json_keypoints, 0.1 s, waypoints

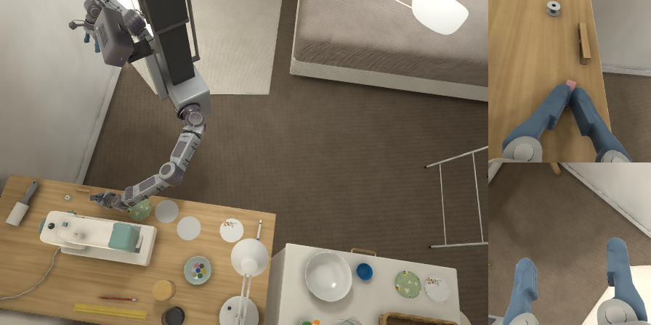R 290 -351 287, 45 18 -87, 29 -96 -5, 72. L 589 254 28, 55 -62 -56, -74 -67 0, 0. Base. Camera 229 917 1570, -20 -29 -93, -87 49 3
{"right": {"points": [235.2, -372.0, 391.6, 276.4, -306.6, 288.9, 302.6, -394.7, 284.5]}, "left": {"points": [522.9, 328.2, 95.5, 581.9, 247.5, 28.3, 596.8, 260.9, 28.3]}, "base": [0.0, 0.0, 0.000]}

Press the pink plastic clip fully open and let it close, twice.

{"right": {"points": [235.2, -372.1, 391.5, 276.4, -306.7, 288.8, 302.6, -394.8, 284.5]}, "left": {"points": [523.7, 328.4, 79.3, 582.9, 247.9, 12.2, 597.8, 261.4, 12.2]}, "base": [-0.3, 0.1, 0.000]}
